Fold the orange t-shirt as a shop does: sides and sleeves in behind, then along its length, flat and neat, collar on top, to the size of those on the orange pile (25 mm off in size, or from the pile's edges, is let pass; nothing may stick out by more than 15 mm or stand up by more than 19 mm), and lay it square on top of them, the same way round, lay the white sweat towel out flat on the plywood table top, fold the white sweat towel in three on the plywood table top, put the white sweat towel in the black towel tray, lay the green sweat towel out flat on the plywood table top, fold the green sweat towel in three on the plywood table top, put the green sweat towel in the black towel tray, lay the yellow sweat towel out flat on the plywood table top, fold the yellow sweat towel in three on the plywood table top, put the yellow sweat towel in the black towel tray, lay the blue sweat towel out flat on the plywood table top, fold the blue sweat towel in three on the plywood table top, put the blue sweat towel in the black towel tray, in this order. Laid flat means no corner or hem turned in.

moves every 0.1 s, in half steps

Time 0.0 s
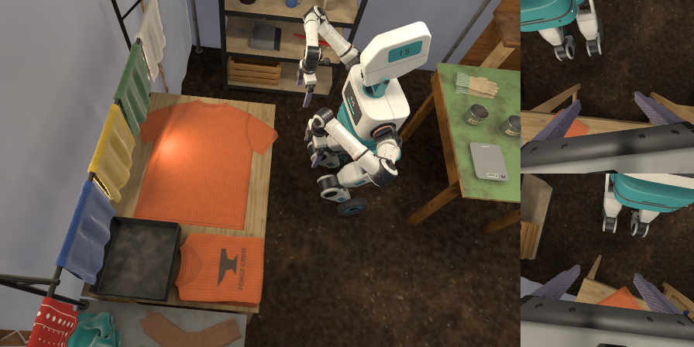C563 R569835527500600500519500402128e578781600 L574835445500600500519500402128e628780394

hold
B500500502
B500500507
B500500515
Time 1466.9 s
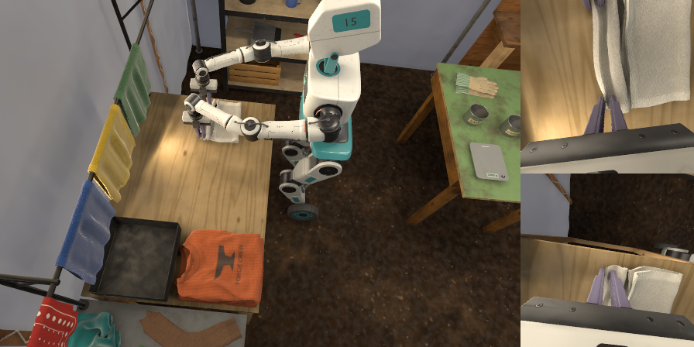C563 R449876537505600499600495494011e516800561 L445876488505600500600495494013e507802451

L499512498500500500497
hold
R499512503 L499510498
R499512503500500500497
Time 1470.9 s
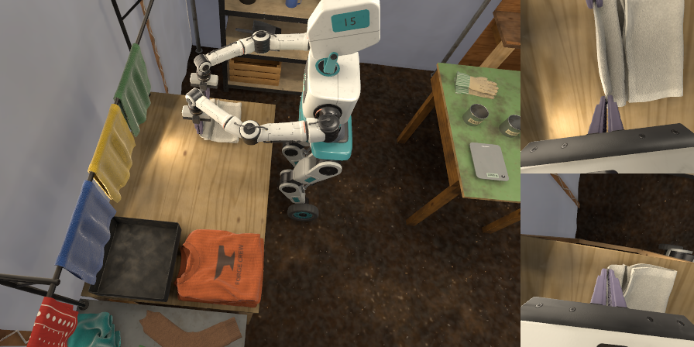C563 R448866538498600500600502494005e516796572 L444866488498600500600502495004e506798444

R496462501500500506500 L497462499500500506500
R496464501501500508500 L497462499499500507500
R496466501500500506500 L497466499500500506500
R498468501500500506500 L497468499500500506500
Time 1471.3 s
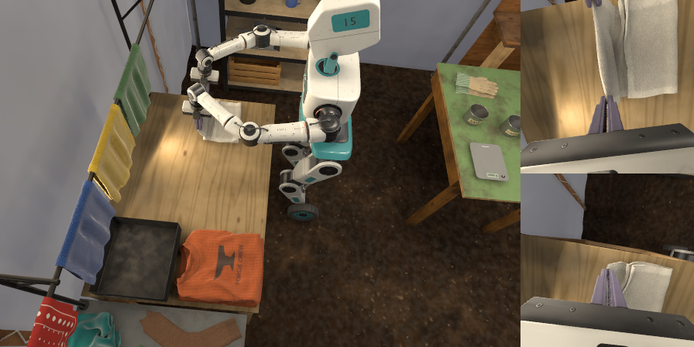C563 R447858538493600501600507494005e516792577 L443858488493600500600507495004e506795440

R500472500 L499474498500500504500
R498478501501500504500 L499478498500500504500
R499488503
L499496498
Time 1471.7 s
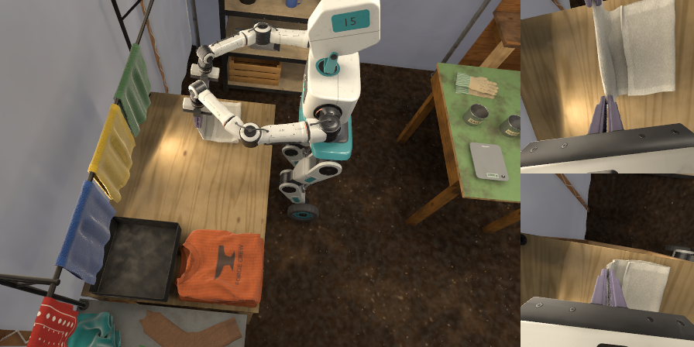C563 R447853538490600501599510494005e516790579 L443853488490600500599510495004e506793438

L500500500
hold
hold
R502500499 L502500499
R508496499 L508496499e501508493
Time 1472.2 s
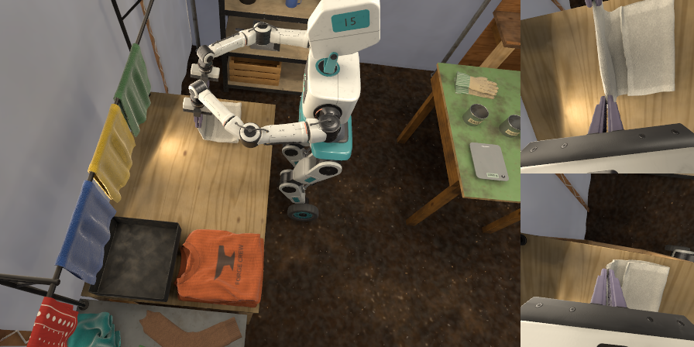C563 R447853538490600501599510494005e516790579 L444853488490600500599510495004e506793438

R514490498501500502500 L516490498
R519488499499500503500 L523488497499500503500
R523488499499500503500 L527488498
R525490498e506494526 L529490497501500502500
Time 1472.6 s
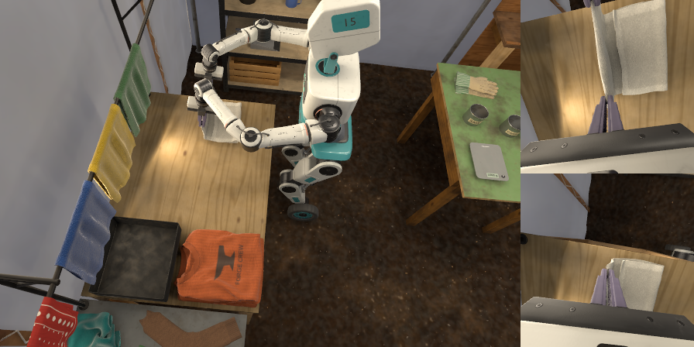C563 R452850537488599501599512494005e517790584 L449850487488599500599512495004e506794433

R527492498501500502500e505492524 L529492497501500502500
R529492497 L531494496501500502500
R530496499501500502500 L533496497501500502500
R530496499499500503500 L535496497501500502500
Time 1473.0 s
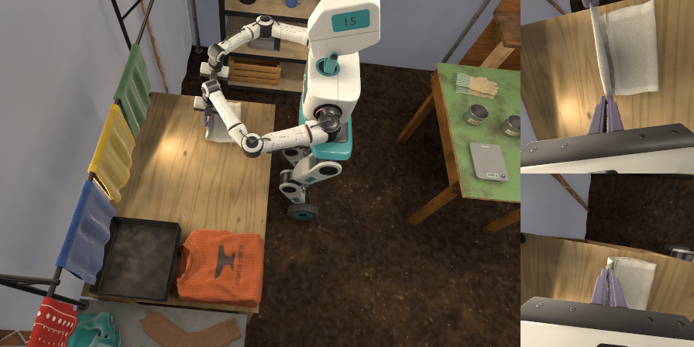C563 R458849537486599501599514494005e519789590 L455849487486599501599514495004e508795427

R533500497500500504500 L537500496499500503500
R536506498 L537506496499500503500
R536512498501500504500 L537510496500500504500
R535516497501500504500 L539516495
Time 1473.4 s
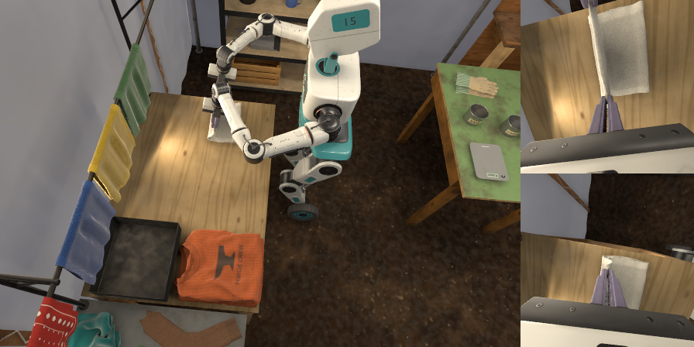C563 R466850536483598501598517494005e521791595 L464850486483599501598517495004e510796421

R536520498501500504500 L539520495501500504500
R534522499500500504500 L537522496500500504500
R534524499500500504500 L536524494500500504500
R532524498501500504500 L535524495500500504500
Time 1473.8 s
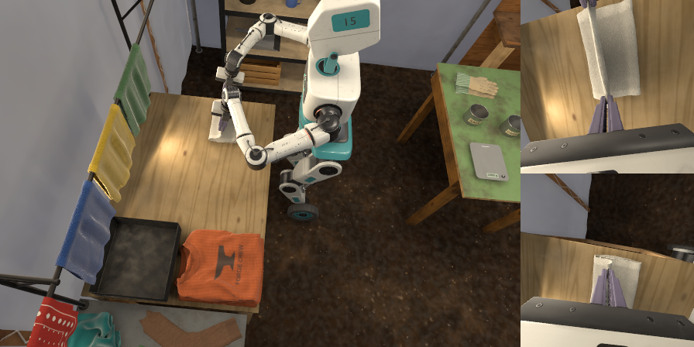C563 R472854536480598501598520494005e523794600 L471854485480598501598520495004e512800416

R529524497501500504500 L532526494
R528526500501500504500e508506514 L528526495499500503500
R526528500500500504500 L526526496500500504500
R523528499 L526528494500500504500
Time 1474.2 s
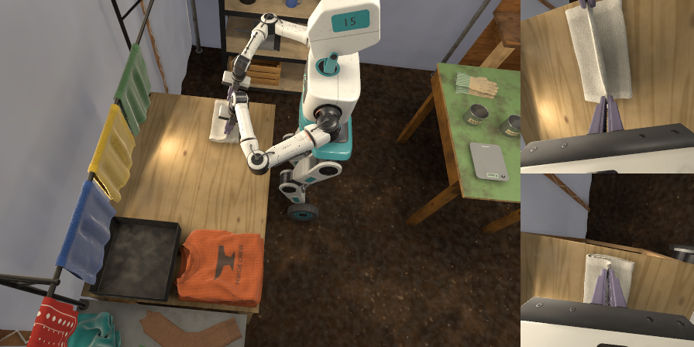C563 R479861535476597501597524494005e525796603 L478861485477597501597523495004e515803412

R522528500501500504500 L524530495500500504500
R518528501 L520530496
R515528500501500504500 L516526496499500503500
R513526501 L514526497499500503500
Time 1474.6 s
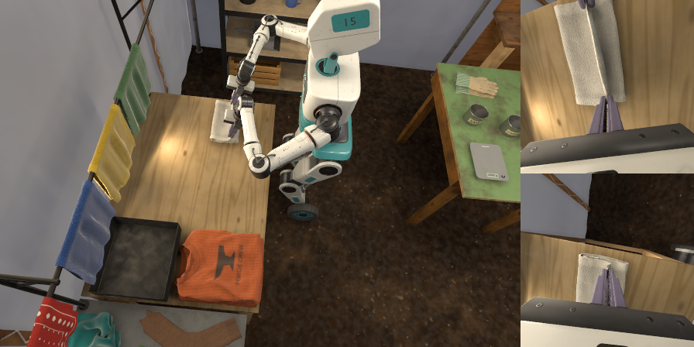C563 R483867535474596501596526495005e526800604 L482867484474597502596526494004e517806410

R511524500501500502500 L512524497499500503500
R507522501501500502500 L510522498499500503500
R505522502 L507520497
R503514503501502502500 L503512497
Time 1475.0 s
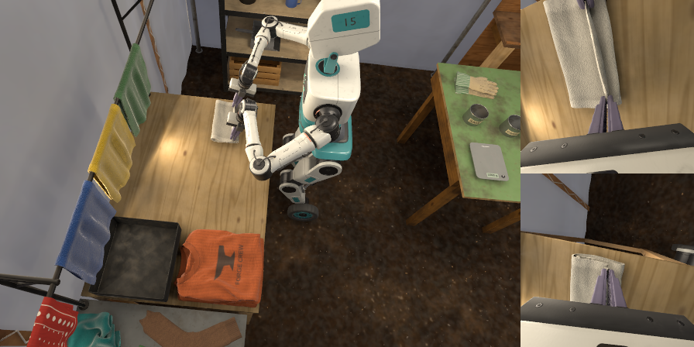C563 R485871534473596501596527495005e527802605 L485871484473596502596527494004e518809409

R501504502 L501504497
hold
hold
R497500503502500499525 L497500499500500500526
hold
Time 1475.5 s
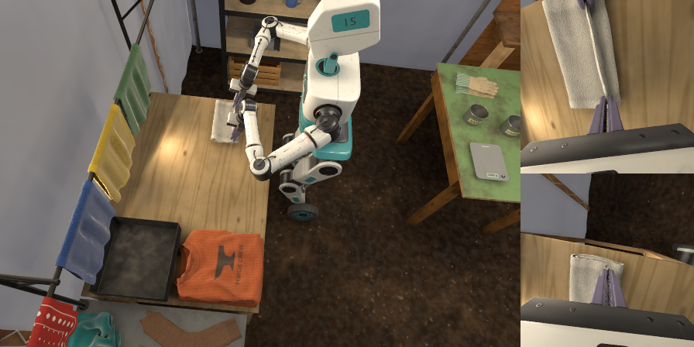C563 R485872535472596501596528494005e527803605 L485871484473596502596527494004e518809409

hold
L499500498
R499500498 L500500500
hold
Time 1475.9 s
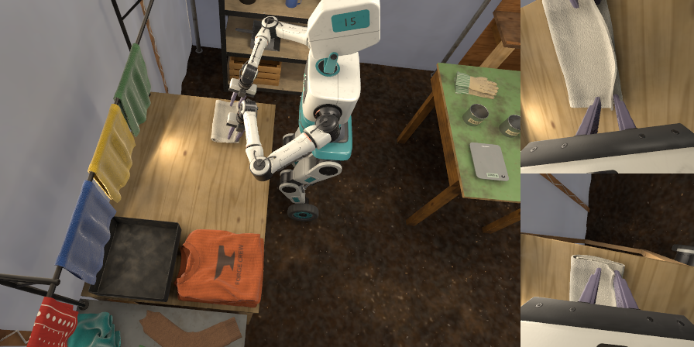C563 R485872535473596502596528494030e527803605 L485871484473596502596527494030e518809409

hold
hold
R506496500499500498503 L504498500499500498500
R513492499499500496504 L511494500499500496504
R515488500500500494500 L515490500500500496500
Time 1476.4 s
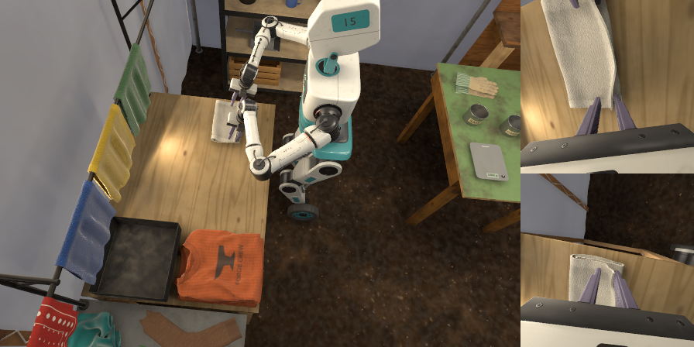C563 R486871535474597501596526494030e527802605 L486871484474597501596526494030e518809409

R517488500500500494507 L517488500500500494507
R519486499499498492500 L519486499499500492500
R519484499499498492500 L519484499499500492509
R519482499501500491500 L519482499499500492500
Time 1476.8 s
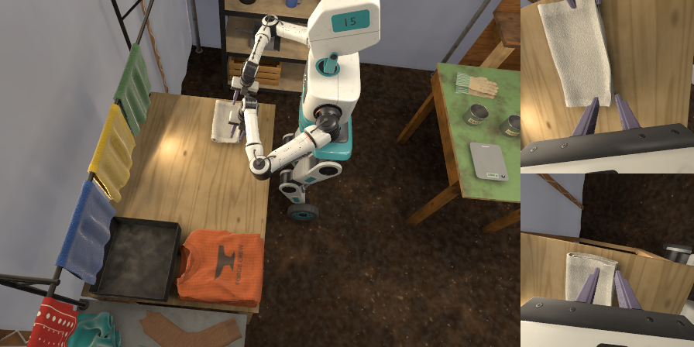C563 R490868535479598501598521495037e527801606 L490868484479598501598521494039e517807409

R519482499501500491504 L519482499499500492500
R517480500500500494500 L517482500501500493500
R517480500500500494500 L515480500500500494504
R514480498500500494500 L513480499500500494500
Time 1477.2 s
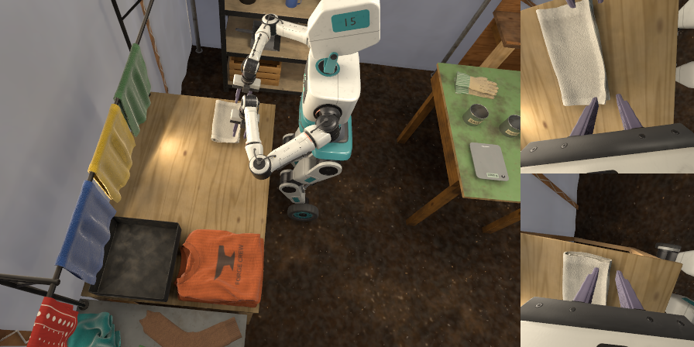C563 R494863534484599501599516495041e527799606 L493864483484599501599516494043e517806409

R513482499500500494503 L511482500500500494500
R511484500500500494500 L510484498500500494500
R508486499500500494500 L508486499500500494500
L504492500
